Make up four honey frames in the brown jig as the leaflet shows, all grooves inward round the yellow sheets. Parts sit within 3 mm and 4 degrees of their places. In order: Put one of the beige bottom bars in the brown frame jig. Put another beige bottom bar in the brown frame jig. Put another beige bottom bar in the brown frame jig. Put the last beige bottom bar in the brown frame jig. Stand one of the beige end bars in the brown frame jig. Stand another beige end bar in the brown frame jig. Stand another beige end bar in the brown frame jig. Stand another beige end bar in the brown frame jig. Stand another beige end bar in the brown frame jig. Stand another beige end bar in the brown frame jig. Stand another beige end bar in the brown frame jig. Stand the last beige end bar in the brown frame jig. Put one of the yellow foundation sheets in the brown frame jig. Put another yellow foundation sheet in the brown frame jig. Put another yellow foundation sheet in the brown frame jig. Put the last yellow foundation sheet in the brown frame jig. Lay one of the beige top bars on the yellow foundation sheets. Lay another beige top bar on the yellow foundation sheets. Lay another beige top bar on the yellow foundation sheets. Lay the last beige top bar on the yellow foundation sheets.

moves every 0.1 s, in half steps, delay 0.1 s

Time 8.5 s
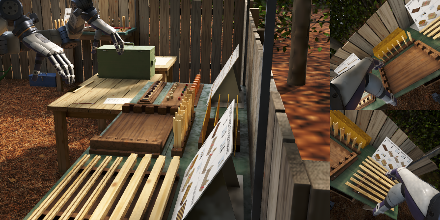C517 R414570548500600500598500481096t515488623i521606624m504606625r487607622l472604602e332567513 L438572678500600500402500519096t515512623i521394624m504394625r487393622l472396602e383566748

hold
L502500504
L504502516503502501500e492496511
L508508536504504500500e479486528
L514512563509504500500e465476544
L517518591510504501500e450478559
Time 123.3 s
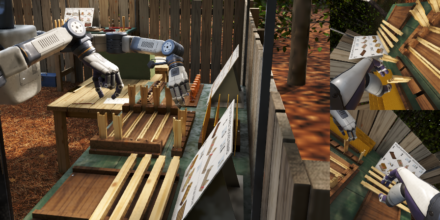C517 R453588565500600500598500481028t515525624i524568626m506568625r490540566l479539559e382557502 L516614627534594494518500598030t515475625i524431625m506431626r490460566l478461560e446567706

L501508497t500494500i500505500m500505500
L501518497
L502530499500498500500i500505500m500506500e501510497
L500538500t500495500i500505500m500506500e500510500
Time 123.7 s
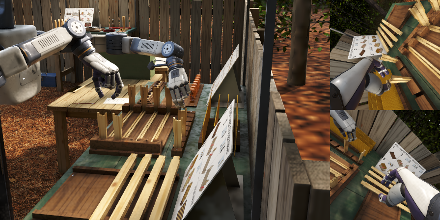C517 R453588565500600500598500481028t515525624i524568626m506568625r490540566l479539559e382557502 L516618626534594494517500598018t515470625i524436625m506436626r490460566l478461560e446568705

L500534500t500495500i500505500m500506500
L499526498t500495500i500505500m500506500
L500512500t500495500i500505500m500506500
Lt500495500i500505500m500506500
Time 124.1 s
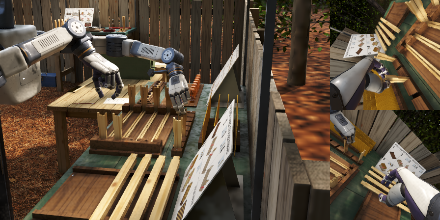C517 R453588565500600500598500481028t515525624i524568626m506568625r490540566l479539559e382557502 L516623626534594494517500598008t515465625i524442626m506442626r490460566l478461560e446570705

Lt500500499i500506500m500501500
Lt500495498i500502499m500503498
Lt501486495i499505497m500506496r500500498l501499498
Lt503478492i498507496m500510495r500500497
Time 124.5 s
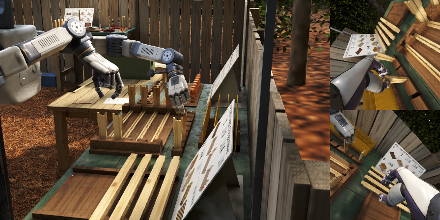C517 R453588565500600500598500481028t515525624i524568626m506568625r490540566l479539559e382557502 L516623626534594494517500598006t515465624i524444625m506444625r490460565l479461559e446570705

Lt503476491i498509496m499510495l501500497
Lt502478492r500500497l501500498
Lm499511495r500500497l500500498
Ll501501498
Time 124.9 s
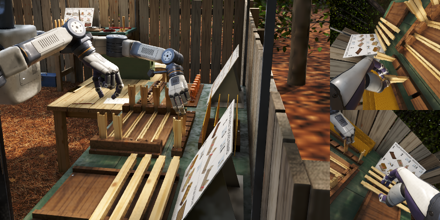C517 R453588565500600500598500481028t515525624i524568626m506568625r490540566l479539559e382557502 L516623626534594494517500598004t515463624i524444625m506444625r490460562l479460556e446570705

hold
hold
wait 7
L500488500
L500474500
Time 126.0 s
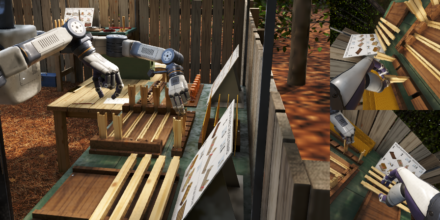C517 R453588565500600500598500481028t515525624i524568626m506568625r490540566l479539559e382557502 L516622626534594494517500598004t515463624i524444625m507444626r491460560l480461555e446570705

L497452499
L489438501
L459440504
L426454506e486462562
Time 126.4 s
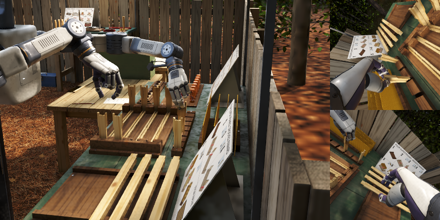C517 R453588565500600500598500481028t515525624i524568626m506568625r490540566l479539559e382557502 L515613626534594494517500598004t515463624i524444625m507444626r491460560l480461555e445565709

L406474490e482464560
L402488467499502498500e489468533
L402502446
L408504436
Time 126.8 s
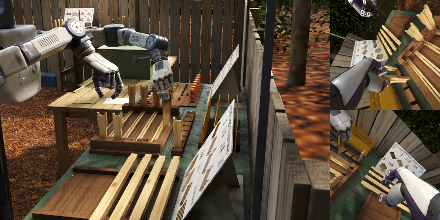C517 R452588565500600500598500481028t515525624i524568626m506568625r490540566l479539559e382557502 L496608623535594494518500598004t515463624i524444625m507444626r491460560l480461555e443558717

L411506432498500501500
L415506432
L424506439497502499500e506478469
L438506449e504476470
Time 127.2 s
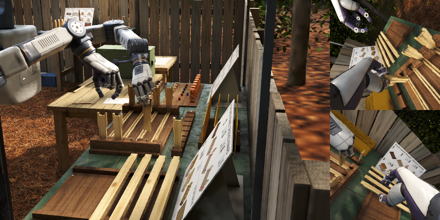C517 R453588565500600500598500481028t515525624i524568626m506568625r490540566l479539559e382557502 L478609609535593493518501598004t515463624i524444625m507444626r491460560l480461555e444554712

L456504465
L470504478498500501500
L488500491
L496500497
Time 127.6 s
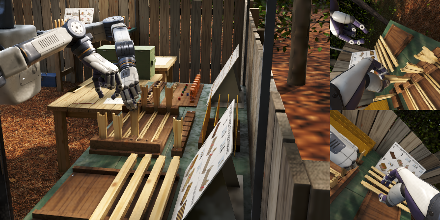C517 R453588565500600500598500481028t515525624i524568626m506568625r490540566l479539559e382557502 L470610602535593492519502598004t515463624i524444625m507444626r491460560l480461555e444552709

hold
hold
hold
L500506500502502499500
L498512501
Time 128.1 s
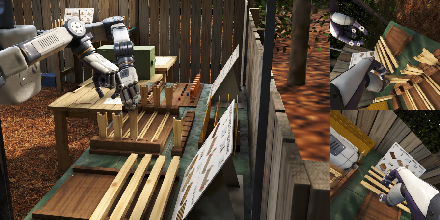C517 R453588565500600500598500481028t515525624i524568626m506568625r490540566l479539559e382557502 L470610602535593491519502598004t515463624i524444625m507444626r491460560l480461555e444552709

L498520501501502497500
L500524500
L500532500
L500538500
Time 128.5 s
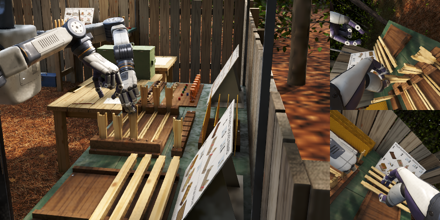C517 R453588565500600500598500481028t515525624i524568626m506568625r490540566l479539559e382557502 L469614602536593492520501598004t515463624i524444625m507444626r491460560l480461555e445554708

L500538500
L500530500
L500516500
L500506500
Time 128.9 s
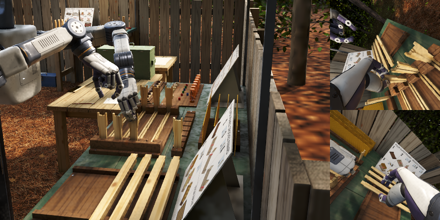C517 R453588565500600500598500481028t515525624i524568626m506568625r490540566l479539559e382557502 L469621602536593492520501598004t515463624i524444625m507444626r491460560l480461555e445558708

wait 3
Lt501489496i499505498m499506497l500501500
L500502500t501500500i500501500m500501500l500500501
L500500500t500502500i500498500m500498500l500499500
L500498500t500504500i500496500m500496500l500499500
